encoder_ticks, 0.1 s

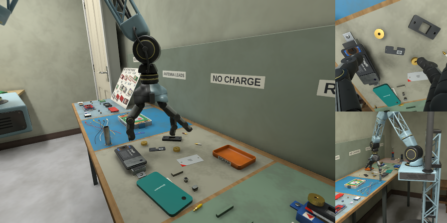R joints 21 28 -14 126 14 27 -12, 493 -274 71, 0 0 -100, 84 -54 0, 123, tips 0 -76 177, 30 124 158, 0 70 178, -30 124 157. Torso joints 476. Camera 137 -743 316, 65 71 -28, 73 -68 -4
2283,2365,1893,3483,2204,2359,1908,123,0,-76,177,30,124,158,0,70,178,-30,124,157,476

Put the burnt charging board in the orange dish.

2289,2351,1904,3511,2195,2343,1880,108,0,-69,176,30,125,157,0,59,178,-30,124,157,476
